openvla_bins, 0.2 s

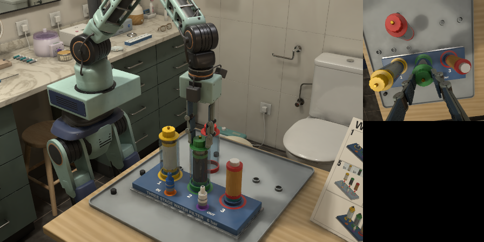R 52 44 1182, 2 88 47, 87 22 -44, 39. Base. Camera 794, -2 -88 -47

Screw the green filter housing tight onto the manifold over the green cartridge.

128 128 128 129 175 153 49 128 128 128
